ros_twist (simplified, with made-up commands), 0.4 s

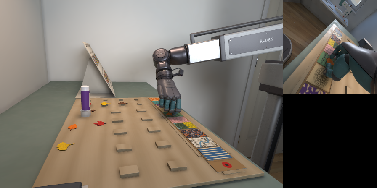R 554 -128 870, -1 1 -100, 16 99 0, 2, tips 18 31 104, 18 63 105, 7 33 78, -8 30 70, -17 31 62. Base. Camera 880 365 1100, -37 -89 -26, -93 36 5

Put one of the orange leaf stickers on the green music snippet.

twist: {linear: {x: -0.002, y: 0.003, z: 0.004}, angular: {x: 0.15, y: -0.04, z: 0.00}}
gripper: {position: 0.005}
thumb: {thumb_x: 0.000, thumb_y: -0.008, thumb_z: 0.002}
index: {index_x: 0.000, index_y: 0.010, index_z: 0.005}
middle: {middle_x: 0.000, middle_y: 0.000, middle_z: 0.000}
ring: {ring_x: 0.000, ring_y: 0.000, ring_z: 0.000}
little: {little_x: 0.000, little_y: 0.001, little_z: 0.000}
cmd_vel: {linear: {x: 0.000, y: 0.000}, angular: {z: 0.000}}
